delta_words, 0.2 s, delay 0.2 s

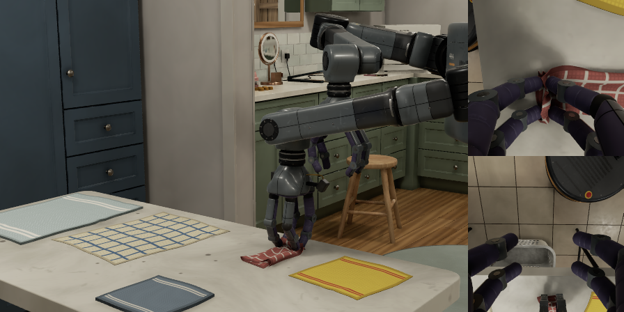R 256 367 1740, 0 100 0, 79 0 -62, 70, tips 22 -45 176, 22 45 176, -22 45 176, -22 -44 176. L 120 497 1545, -3 100 -3, -62 -4 -79, 3, tips 22 8 177, 22 -14 176, -22 -13 176, -22 12 176. Camera 1256, 0 19 98, 100 1 0

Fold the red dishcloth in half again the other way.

R right 0 open 1t500500500i500500500m500500500r500500499 L left 2 down 3 near 3 tipaway 0 close 3t500495500i500505500m500509500r500493500
